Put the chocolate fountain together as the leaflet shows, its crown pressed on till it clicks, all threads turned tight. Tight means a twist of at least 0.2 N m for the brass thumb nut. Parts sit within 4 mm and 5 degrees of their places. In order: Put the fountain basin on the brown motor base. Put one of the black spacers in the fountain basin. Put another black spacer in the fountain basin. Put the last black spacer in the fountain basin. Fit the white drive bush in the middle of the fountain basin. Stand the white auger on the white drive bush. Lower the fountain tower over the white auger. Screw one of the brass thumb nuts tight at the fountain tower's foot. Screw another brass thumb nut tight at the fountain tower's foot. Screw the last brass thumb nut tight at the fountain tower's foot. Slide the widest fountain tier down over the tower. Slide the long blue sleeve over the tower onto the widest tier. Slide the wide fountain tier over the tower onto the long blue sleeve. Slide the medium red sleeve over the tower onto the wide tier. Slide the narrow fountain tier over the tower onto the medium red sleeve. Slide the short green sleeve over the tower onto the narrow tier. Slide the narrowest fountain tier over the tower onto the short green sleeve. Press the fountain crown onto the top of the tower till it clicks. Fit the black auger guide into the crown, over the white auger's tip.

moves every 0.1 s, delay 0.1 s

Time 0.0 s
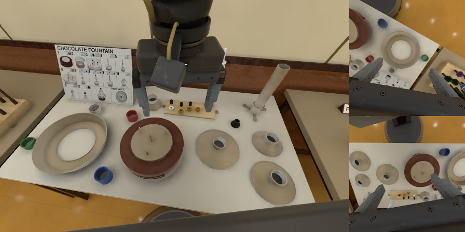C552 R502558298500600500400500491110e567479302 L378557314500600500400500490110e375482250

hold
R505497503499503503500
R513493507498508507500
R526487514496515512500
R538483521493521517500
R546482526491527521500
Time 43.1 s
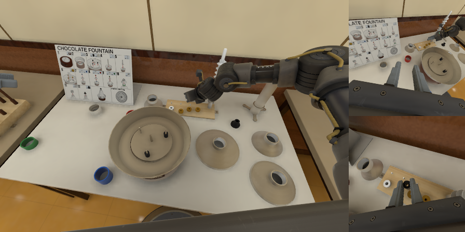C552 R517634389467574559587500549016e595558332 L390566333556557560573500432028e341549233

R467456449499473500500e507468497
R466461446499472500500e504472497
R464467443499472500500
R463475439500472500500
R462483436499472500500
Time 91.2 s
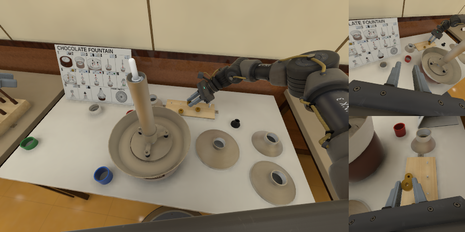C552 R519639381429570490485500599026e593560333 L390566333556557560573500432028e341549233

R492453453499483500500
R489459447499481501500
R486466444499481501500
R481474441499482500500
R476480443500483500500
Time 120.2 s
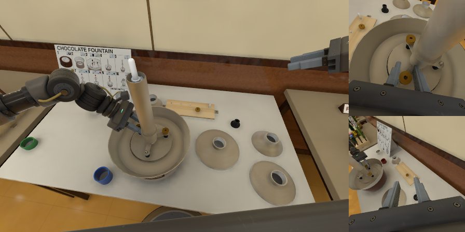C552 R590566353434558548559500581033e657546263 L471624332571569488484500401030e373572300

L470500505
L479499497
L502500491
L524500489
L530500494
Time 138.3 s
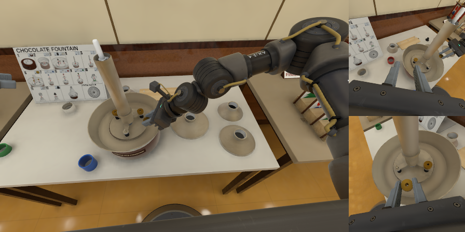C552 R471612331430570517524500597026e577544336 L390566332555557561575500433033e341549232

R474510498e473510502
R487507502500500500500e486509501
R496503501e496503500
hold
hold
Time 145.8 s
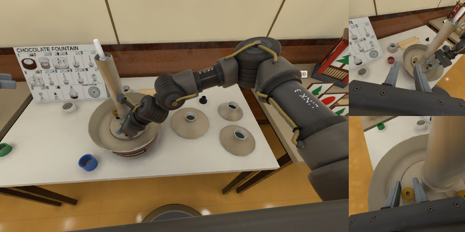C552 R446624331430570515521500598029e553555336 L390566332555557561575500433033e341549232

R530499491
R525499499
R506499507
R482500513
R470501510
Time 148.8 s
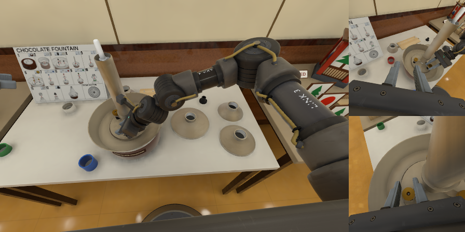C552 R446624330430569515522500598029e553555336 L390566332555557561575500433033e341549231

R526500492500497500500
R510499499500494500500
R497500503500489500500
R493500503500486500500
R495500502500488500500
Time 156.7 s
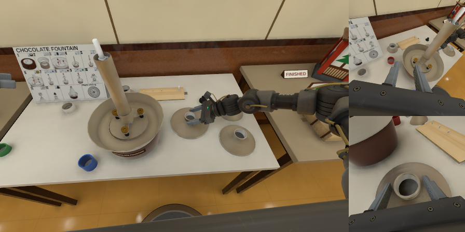C552 R519650366422560517522500598073e615575320 L390565332555557561575500433033e341549232

R500500500500500500460
R500500500500500500460
R500500500500500500490
R500500500500500500490
R500500500500500500490
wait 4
R500488500
R500474500e505482501
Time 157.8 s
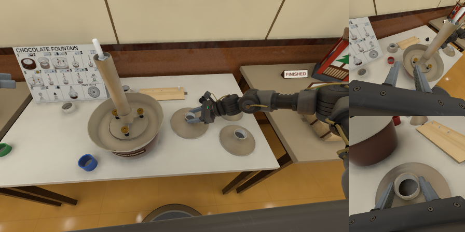C552 R519650366422560517522500598056e615574320 L390565332555557561575500433033e341549232

R498455502500501500500e508471501
R496444501e509464501
R492435503500502500500
R490432504500503500500
R488431505500503500500
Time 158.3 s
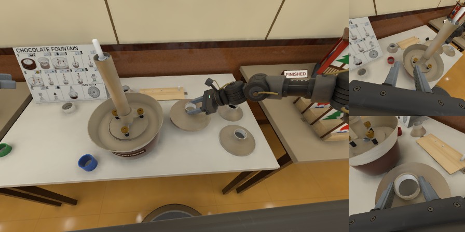C552 R517626367423561519524500597056e619558320 L390565332555557561575500433033e341549232

R488432505500503501500
R486432504501503501500
R485432503501503500500e493461502
R482432501500503500500e488458503
R481433501500503500500e487459502
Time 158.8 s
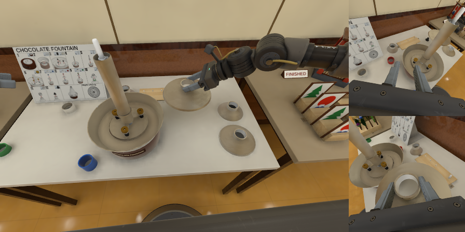C552 R512597369424561523529500596056e617544321 L390566332555557561575500433033e340549232

R479434499500503501500e484460501
R478434498500503500500
R475434496500503500500
R473436495
R470437493501502501500
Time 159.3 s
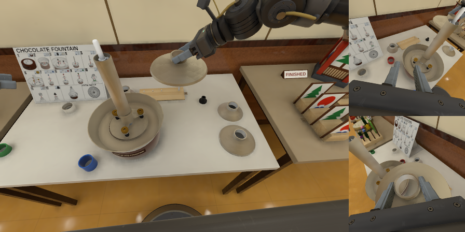C552 R501566369425561526534501594056e609525321 L390566332555557561575500433033e340549232

R467440491
R464442488
R460445486500501500500
R455450481500500500500e458463493
R451456478501499500500e456467492
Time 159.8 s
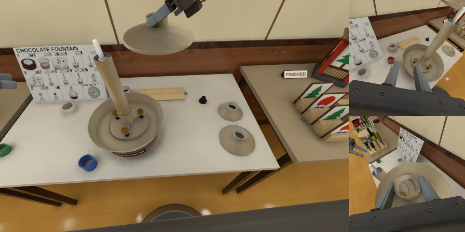C552 R485537364426561528536501593056e594507320 L390566332555557561575500433033e340549232

R447466474501497500500e454474493
R444477471500494501500e453482495
R443494468500491501500
R446509468500489501500
R462528477500492501500
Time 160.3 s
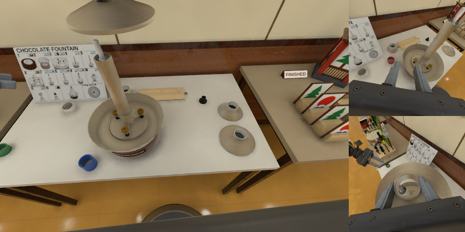C552 R456524350423561521527500596056e567496318 L390566332555557561575500433033e341549232

R481542489500495500500
R497549497
R502547500
R503538500
R501528499
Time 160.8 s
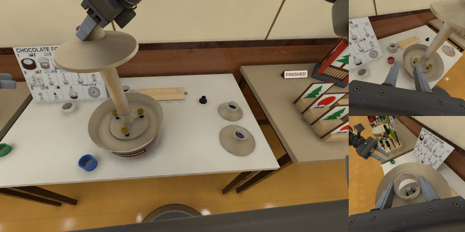C552 R449542345422560517521500598056e565505324 L390566332555557561575500433033e340549232

R500515499
hold
R501499500
hold
hold
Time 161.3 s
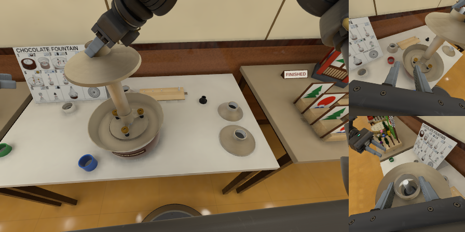C552 R449549345422561517521500598056e565509327 L390566332555557561575500433033e341549232

hold
R501505500500501501500
R501510500
R501516500
R501517500
R501524500
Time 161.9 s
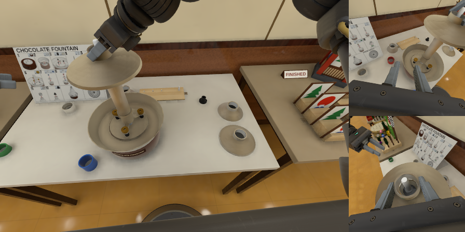C552 R449553346422560517522500598056e565511328 L390566332555557561575500433033e341549232

R501532500
R501540500e500522509
R501544500e499526510
R501547500e499529510
R500547499e499532510
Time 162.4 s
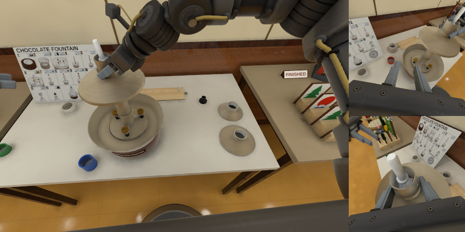C552 R449569346422560517522500598056e565521332 L390566332555557561575500433033e341549232

R500547499e498531508
R501546499
R501547499
R501545500
R501541500
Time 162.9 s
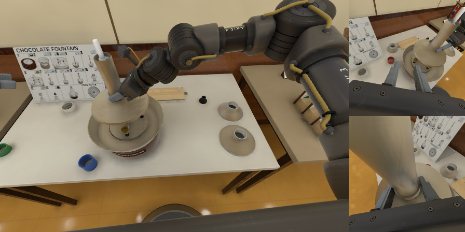C552 R449592346422560517522500598056e565537336 L390566332555557561575500433033e341549232

R501534499
R500525499
R500517499
R500508500
hold
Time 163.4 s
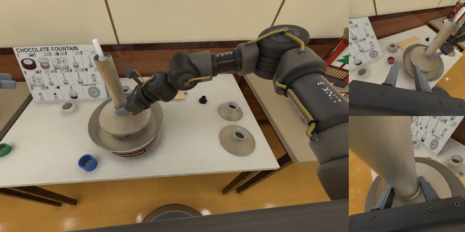C552 R449608346422560517522500598056e564549337 L390566332555557561575500433033e341549232

hold
hold
R500500499500500500517
hold
R501500500
R501500500
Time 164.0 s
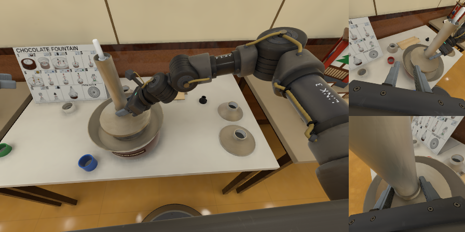C552 R449609346422560517522500598072e564550337 L390566332555557561575500433033e341549232

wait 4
R501499500
hold
hold
hold
R510492498 L502510496500502500540
R522484495 L503522491501505499500
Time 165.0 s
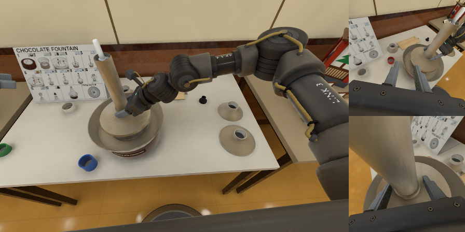C552 R449609346422560517522500598073e564550337 L390566332555557561575500433033e341549232

R538473494e537478497 L505537483501509498500
R549469494e549473493 L506546478501512498500
R559469500e561474488 L506554474502514498500
R565475506500499501500e566483483 L506558473502515498500
R567478512e568489478 L506559473502515497500
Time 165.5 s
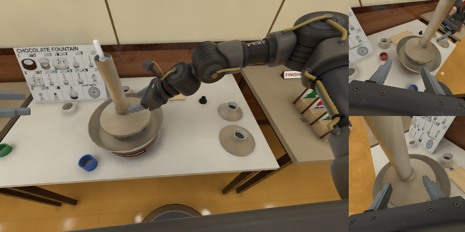C552 R468598344422560518522500598073e583540335 L392584324565555553564499423073e341550223

R569480513e567492473 L507560473501515497500
R569481512500500500500e565492468 L508560475501514498500
R569481511500501500500e562493464 L510561477501513498500
R570481510500502500500e558495460 L512562480501512498500
R569481509500502501500e554497457 L514561482501511498500
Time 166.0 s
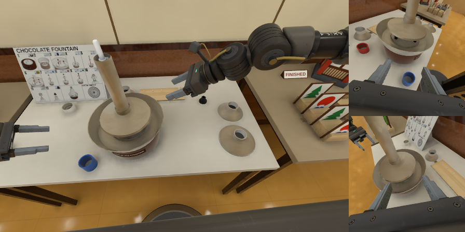C552 R500588349421559518522500598073e615536321 L396613312578551537543499410073e341553224

R570482508500503501500 L516557488501509499500
R571481506500505501500 L518550493501506500500
R571482504500506500500 L516537498501503500500
R571482503500508500500 L512526500
R571483502500509500500 L506512502
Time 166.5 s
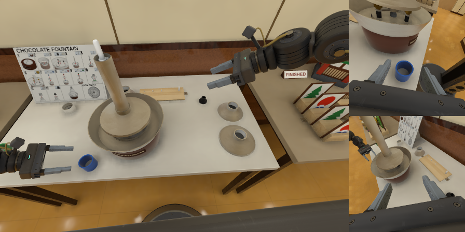C552 R534579352422558523529500596073e640536298 L403639306583548527530500405073e341563235

R572483500500511500500 L502505501
R572484499500512500500
R571484498500514500500
R568485499500514500500
R563487499499513500500
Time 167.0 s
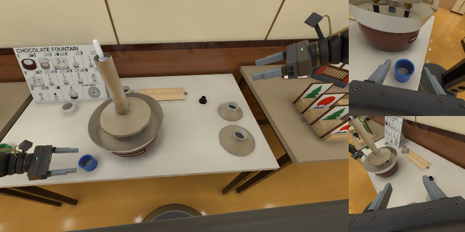C552 R568571353427557538546500589073e654542274 L405642307583548527530500405073e341564237

R550490500499510500500
R535493500500507500500
R518497501500504499500
hold
hold
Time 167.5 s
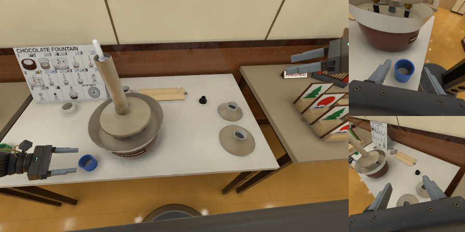C552 R590566352433557548559500581073e657547262 L405642307583548527530500405073e341564237

R500499500
hold
L503504501
R500500500 L507511503
L510518504499500500500
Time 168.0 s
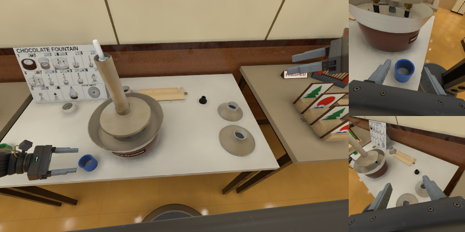C552 R590566352434558548559500581073e657547263 L405643307583548527530500405073e341565238

L511520505
L510519504
L509516503
L506511501
hold
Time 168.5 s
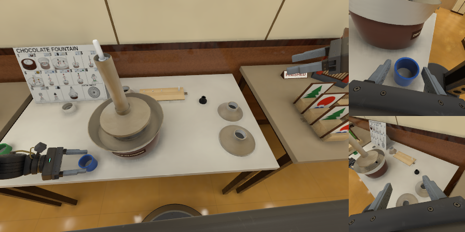C552 R590566352434558548559500581073e657547263 L410652309584548526530499405073e343571244

hold
hold
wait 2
L500500500500500500460
L500500500500500500460
L500500500500500500460
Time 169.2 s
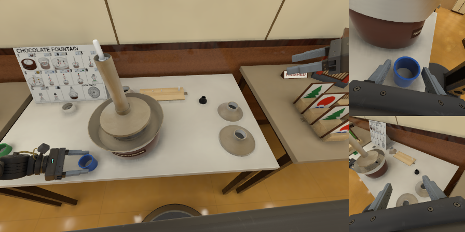C552 R590566352434558548559500581073e657547263 L411653309583548526530499405061e343571244

L500500500500500500460
L500500500500500500490
L500500500500500500490
L500500500500500500490
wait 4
L500488500
L500474501
L500456503
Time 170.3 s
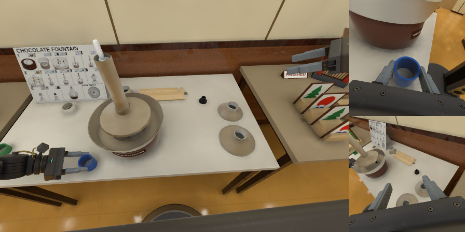C552 R590566352434558548559500581073e657547263 L411650309583549526530500405055e343571243

L500445504
L500435508500500500500
L499432512500499500500
L500432514
L500432514500499499500
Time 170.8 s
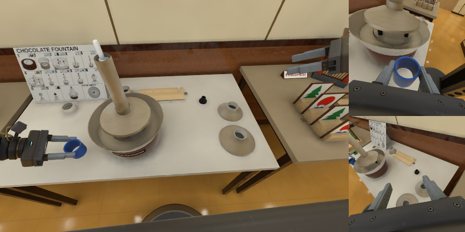C552 R590566352434558548559500581073e657547263 L410622313583549527532500405055e341560235

L501431515500498499500
L502432516
L503433517
L504433519500499500500
L506434520e501489521
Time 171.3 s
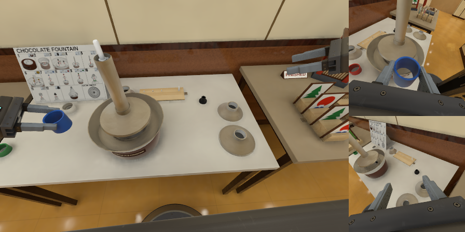C552 R590566352434558548559500581073e657547263 L411589320582549529534499406055e341554234

L508434521500499500500
L511434523501499500500
L514436524
L518437526500499499500
L522440527
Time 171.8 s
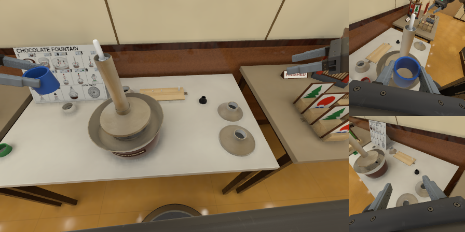C552 R590566352434558548559500581073e657547263 L416557331582549531535500407055e342548248

L529445528500500500500
L537449528e523469548
L547457525501502500500e526471546
L555467520500503500500e528474543
L560482512500504500500
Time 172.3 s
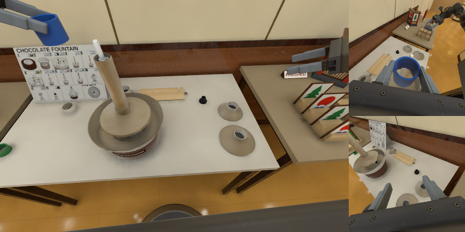C552 R590566352434558548559500581073e657547263 L433532344582549529534500406055e352535272

L559497506500504500500
L540520501
L518535500501501499500
L502539499
L497530499
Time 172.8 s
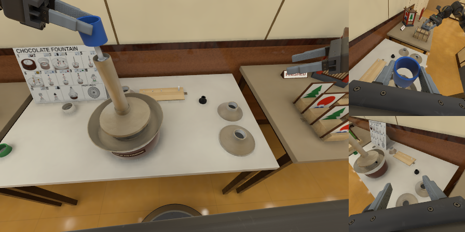C552 R590566352434558548559500581073e657547263 L452540346583549526530500405055e359537284

L498517499
hold
hold
hold
hold
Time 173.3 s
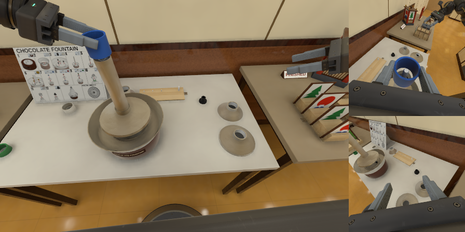C552 R590566352434558548559500581073e657547263 L452544346583549526530500405055e358539284

hold
L500506499
L500512499
L500517499
L499519500
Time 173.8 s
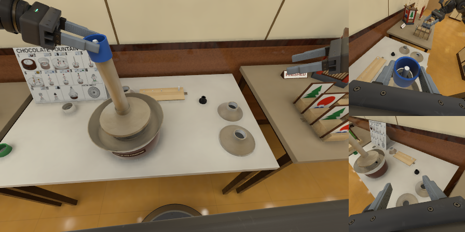C552 R590566352434558548559500581073e657547263 L452547346583549526530500405055e358540283

L499527500499500500500
L500535500
L500543500
L500547500
L499550499e495523493
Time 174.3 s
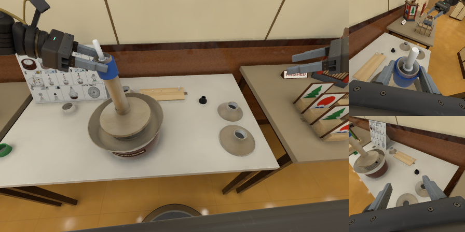C552 R590566352434558548559500581073e657547263 L452563346583549526530499405055e356548282

L499550499e496522493
L500549499e497521494
L500548500
L500544500
L499538500
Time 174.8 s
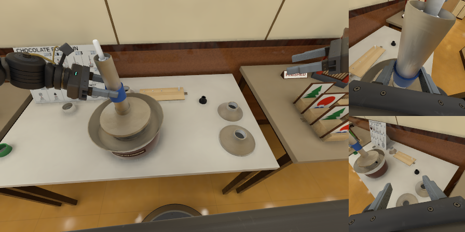C552 R590566352434558548559500581073e657547263 L452587346583549526530499405055e354559279

L500529499
L500520499
L500510499
hold
hold
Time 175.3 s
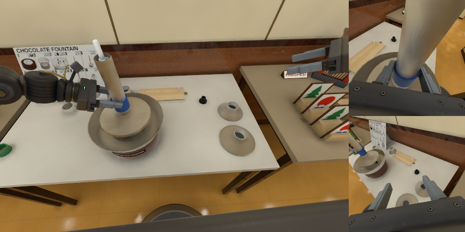C552 R590566352434558548559500581073e657547263 L452598346583549526530499405055e355566278

L500501500500500500518
hold
L499500500
hold
hold
hold
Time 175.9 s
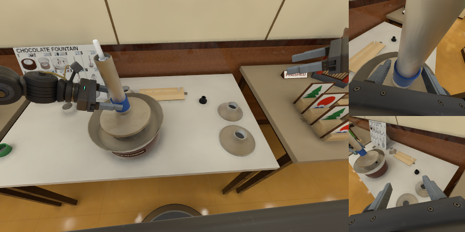C552 R590566352434558548559500581073e657547263 L452598346583549526530499405073e354566278

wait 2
R499512497500498500500 L490494497
R499526494500495500500 L480488493
R499544489499492500500 L466480489500499500500
R499554485500489499500 L458475487500498501500
R499563483500487499500 L450471487500496501500
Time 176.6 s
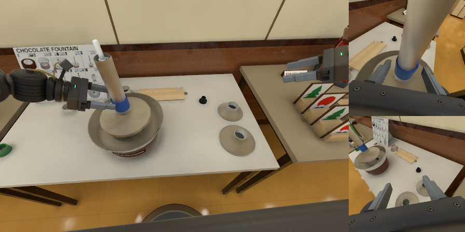C552 R590575350431558544554500584073e658549261 L445594343583549526530499405073e351563272

R499567482500486499500 L446470487499492501500
R498569483499486499500 L443470488498488502500
R496569484499487499500 L441470488498485503500
R493570486499488499500e496504519 L440471490498482503500
R491568489500490499500e495503525 L441472491498479504500
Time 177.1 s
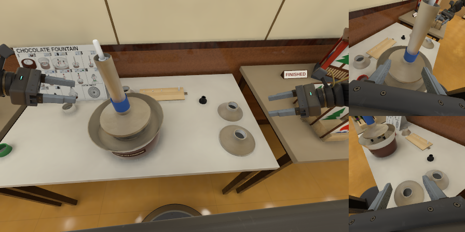C552 R588607342424559527534500594073e658553261 L419579337577552538545499411073e343554252

R489564493500492499500e491506530 L445474492498479504500
R487557496500494499500 L451477493498481504500
R487545498 L462483495498486502500
R489529501 L474488496499490502500
R493514501 L486494498
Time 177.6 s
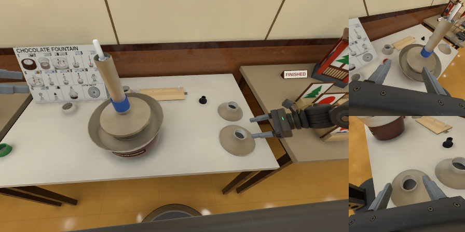C552 R583636339422560517521500598073e654557275 L394567333559557558570500429073e341550235

R497505500
hold
hold
hold
hold
R496508501
